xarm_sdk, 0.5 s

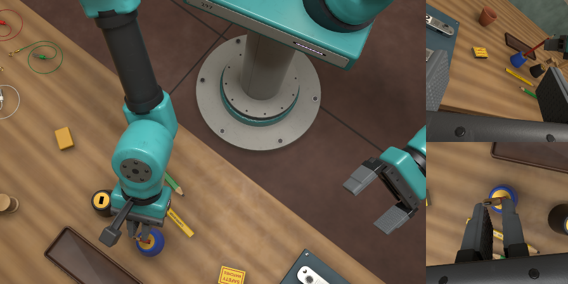R 725 -27 944, 55 12 -82, 20 -98 -1, 14. L 519 332 1002, 90 -40 -19, -27 -84 48, 94. Camera 717 118 1755, -24 -11 -96, -43 90 0
right.set_servo_cartesian([724.9, -26.7, 944.0, -179.5, -34.4, 11.3])
right.set_gripper_position(125)
left.set_servo_cartesian([519.2, 331.7, 1002.3, 111.3, -59.1, 47.8])
left.set_gripper_position(850)

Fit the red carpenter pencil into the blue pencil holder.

right.set_servo_cartesian([725.0, -26.4, 926.0, -179.5, -34.5, 11.4])
right.set_gripper_position(0)
